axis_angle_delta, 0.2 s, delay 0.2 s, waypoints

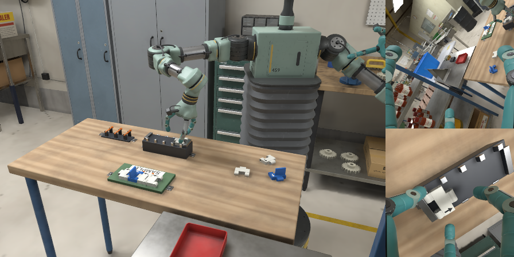R 368 -470 993, -8 -28 -96, -97 -20 14, 78, tips 0 -47 147, 41 23 147, -40 23 147. L 377 219 1321, 49 -86 -12, -83 -42 -37, 142, tips 0 82 147, 71 -41 147, -71 -41 147. Base. Camera 1535 -383 1571, -90 -2 -43, -2 100 -1

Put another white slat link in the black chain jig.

right position: 2.0 8.5 1.1; rotation: 0.06 -0.10 0.99 33.7; gripper: 7.8; thumb: 0.0 -0.1 0.0; index: 0.0 0.0 0.0; middle: 0.0 0.0 0.0
left position: 0.1 0.1 0.0; rotation: -0.55 -0.83 0.06 0.1
base: 0.0 0.1 0.0
